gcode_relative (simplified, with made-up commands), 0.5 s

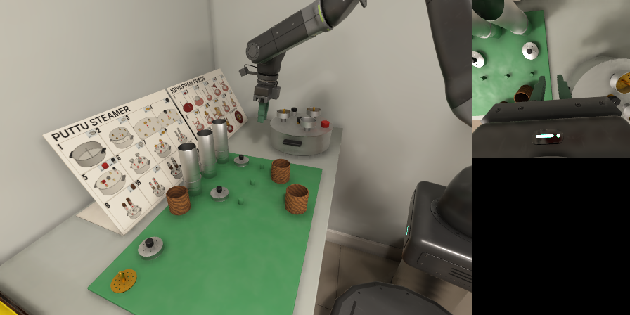R 656 -76 169, 11 2 -99, 22 -97 0, 24. Base. Camera 254 604 468, 53 -68 -50, -80 -59 -4

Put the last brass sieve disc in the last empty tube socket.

G91 G1 X-4.7 Y117.4 Z-17.3 A-0.4 B1.3 C-0.1 S23.6
